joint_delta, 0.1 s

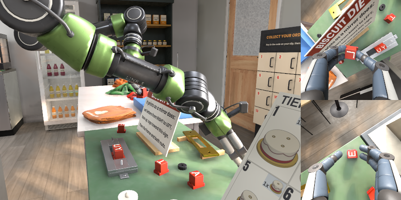R joints -12 13 53 49 -24 69, 644 -110 59, 57 -20 -80, -33 -94 0, 41, tips 0 -30 145, 12 29 147, -12 29 147. L joints -3 -10 114 34 -110 68, 405 153 206, 20 3 -98, -52 -84 -13, 21, tips 0 19 145, 12 -19 146, -12 -20 146. Torso joints 803. Base. Camera 344 -605 328, 12 97 -21, 99 -12 -2

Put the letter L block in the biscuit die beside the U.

R500500500500500500499t500500500i500500500m500500500 L450449499485497397485t500492497i500506498m500506499 B500500500
